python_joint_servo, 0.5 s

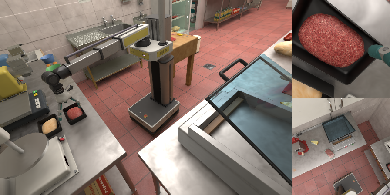R joints -9 174 219 0 -90 -82, 874 125 85, 0 0 -100, 0 100 0, 142, tips 0 -99 137, 45 26 147, -86 50 138. Torso joints 751. Camera 918 1008 704, -47 -59 -66, -71 70 -11
arm.servo_j([-0.149, 0.174, 0.219, 0.002, -1.569, -1.423])
arm.gripper.move(0.142)
arm.move_thumb(0.000, -0.099, 0.137)
arm.move_index(0.045, 0.026, 0.147)
arm.move_middle(-0.086, 0.050, 0.138)
torso.move(0.751)

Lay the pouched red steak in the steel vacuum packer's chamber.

arm.servo_j([-0.223, 0.160, 0.204, 0.153, -1.500, -1.409])
arm.move_thumb(0.000, -0.099, 0.138)
